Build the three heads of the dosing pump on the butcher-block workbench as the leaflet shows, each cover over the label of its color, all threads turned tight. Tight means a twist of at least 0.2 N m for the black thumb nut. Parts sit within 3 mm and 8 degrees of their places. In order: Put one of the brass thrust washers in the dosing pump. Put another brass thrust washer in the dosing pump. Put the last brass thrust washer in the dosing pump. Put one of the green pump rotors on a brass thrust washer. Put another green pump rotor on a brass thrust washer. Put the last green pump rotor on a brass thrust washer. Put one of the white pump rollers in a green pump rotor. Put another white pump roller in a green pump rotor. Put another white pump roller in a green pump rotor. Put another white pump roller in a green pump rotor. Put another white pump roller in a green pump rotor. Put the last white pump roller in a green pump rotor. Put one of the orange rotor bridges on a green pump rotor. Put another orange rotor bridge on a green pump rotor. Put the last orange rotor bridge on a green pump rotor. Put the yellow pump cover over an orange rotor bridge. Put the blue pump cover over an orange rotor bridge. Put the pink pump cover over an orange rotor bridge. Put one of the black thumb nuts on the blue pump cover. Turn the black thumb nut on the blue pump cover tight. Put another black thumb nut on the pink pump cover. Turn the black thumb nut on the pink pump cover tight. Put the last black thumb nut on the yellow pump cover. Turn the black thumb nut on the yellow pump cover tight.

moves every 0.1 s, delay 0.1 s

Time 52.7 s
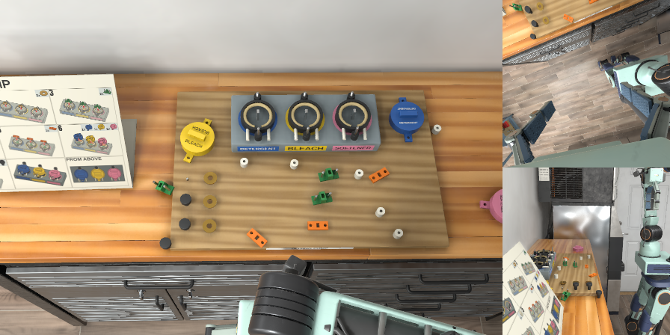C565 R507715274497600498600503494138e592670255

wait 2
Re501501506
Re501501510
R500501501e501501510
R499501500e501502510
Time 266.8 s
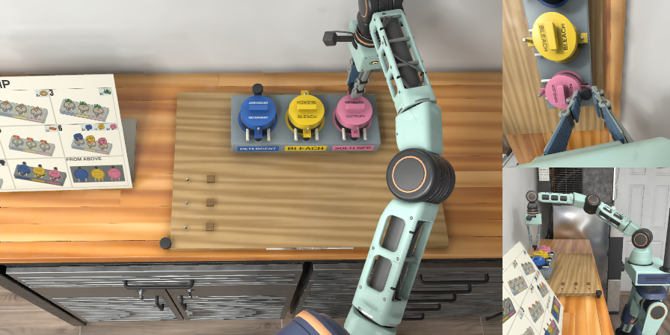C565 R566775429498600498491501600025e574714344

R497500502502553500500
R498500502502554501500
R498500502502553500500
R498500502501553500500
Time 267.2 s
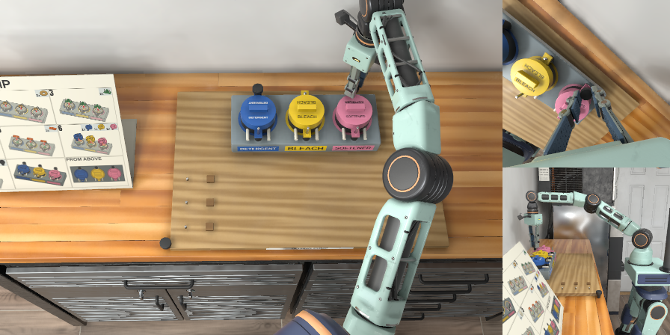C565 R566775429497600498566503575025e573713343

R498500502501554500500
R498500502501554500500e497495498
R498500502501553499500
R499500502501553499500
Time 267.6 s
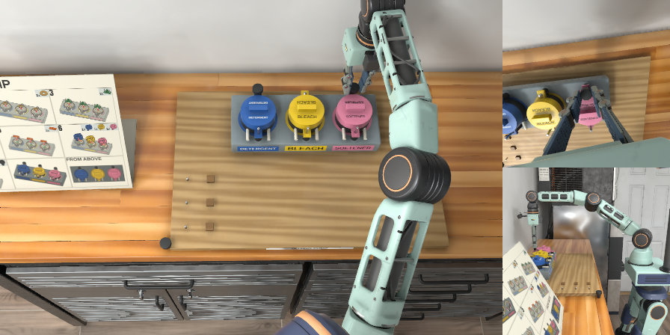C565 R565775429497600499600503504025e571711342

R499500502501553499500
R499500502501554499500
R500500502501553499500
R500500502500554499500e494499500
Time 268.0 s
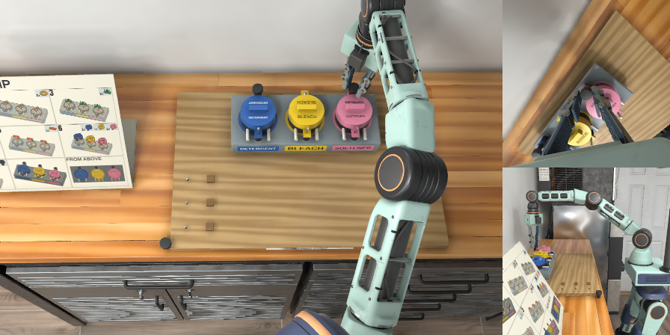C565 R565775429497600500573502431025e568709342

R500500501500555500500
R500500501500553500500
R500500501500554499500
R501500501500553499500
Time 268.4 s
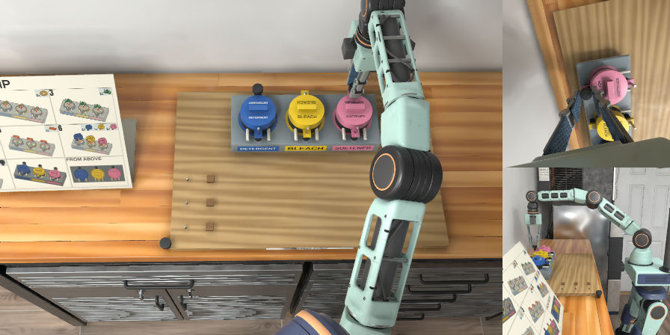C565 R565775429497600500500500400025e565707341

R501500500500553500500
R501500500500552500500e496499500
R501500500500553500500
R501500500500553500500
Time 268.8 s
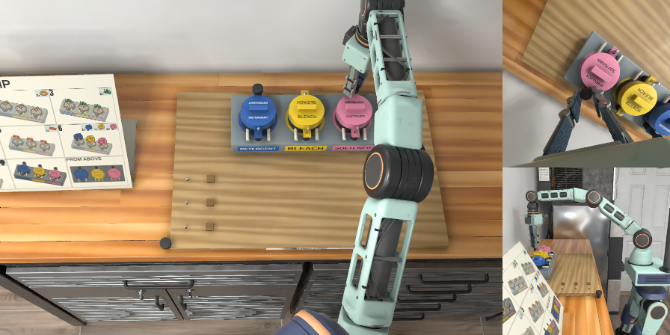C565 R565775430498600500428498430025e562706341

R501499500500549500500
R501499500500530500500
R501499500500511500500
hold
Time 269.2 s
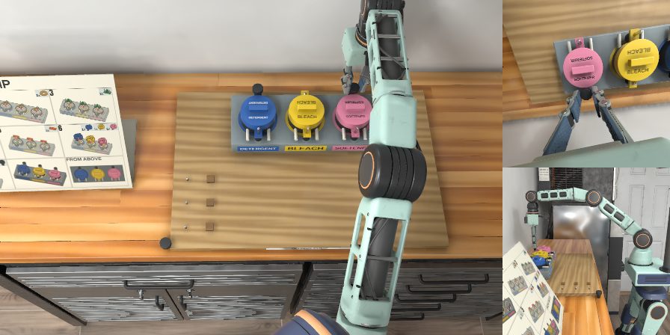C565 R565775430498600500401498489025e560706341

hold
R501499499500500500510
R501499499500497500500
R501499500500478500500
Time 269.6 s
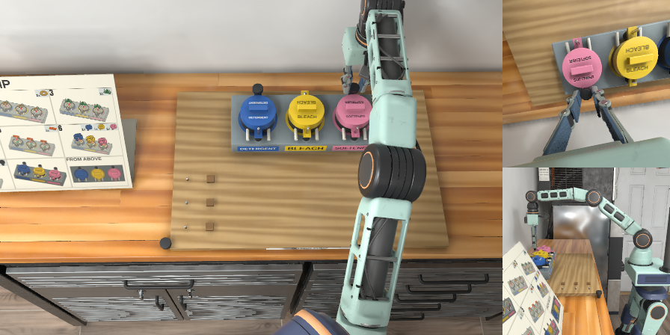C565 R565775430498600500401498490029e560706341

R499501500500457500500
R499501500499448500500
R499500500500447500500
R499501500500447500500e509502500
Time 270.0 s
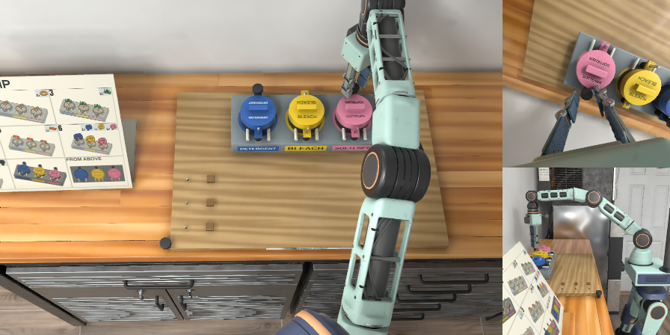C565 R565775430498600500426498433035e561706341

R499500500500447500500
R500500501500447500500
R500500500500446500500
R500500500500446500500
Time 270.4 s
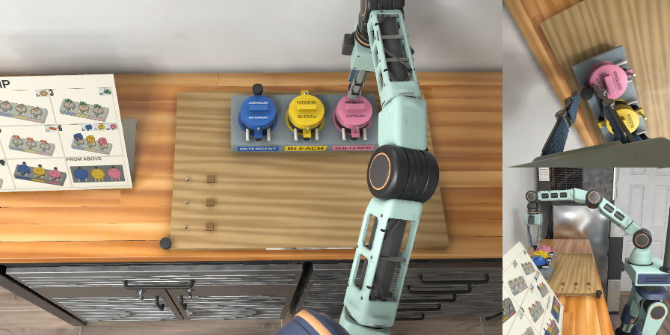C565 R565775430497600500498500400035e564707341

R500500500500447500500
R500500500500447500500e509505501
R499500500500448500500
R500500500500446500500
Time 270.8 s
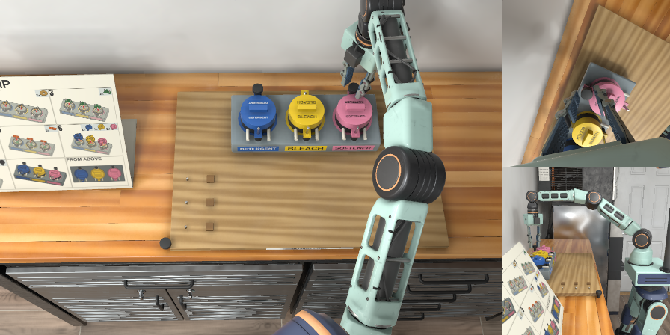C565 R565775430497600500571502429035e567708342

R499500500500446499500
R499500500500447499500
R500500500499447500500
R501501501499447500500e507507503
